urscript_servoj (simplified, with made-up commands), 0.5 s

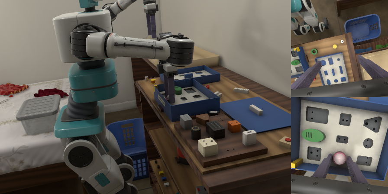R joints 81 22 -91 112 -100 89 86, 359 -38 61, 0 0 -100, 8 -100 0, 52. L joints 112 75 -82 107 105 -115 36, 369 392 290, 0 0 -100, 0 100 0, 128. Torso joints 352. Base. Camera 132 -1187 510, 10 93 -35, 99 -14 -10
right: servoj([1.4123, 0.3802, -1.5928, 1.9537, -1.7367, 1.5522, 1.4997])
right: rq_move(151)
left: servoj([1.9502, 1.3083, -1.4355, 1.8759, 1.8354, -2.0143, 0.6345])
left: rq_move(0)
set_torso([0.352])
set_base([0.000, 0.000, 0.0000])

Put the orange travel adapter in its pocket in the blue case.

right: servoj([1.4696, 0.3799, -1.5347, 1.9683, -1.6574, 1.6068, 1.5081])
right: rq_move(159)
set_base([0.000, 0.000, -0.0003])
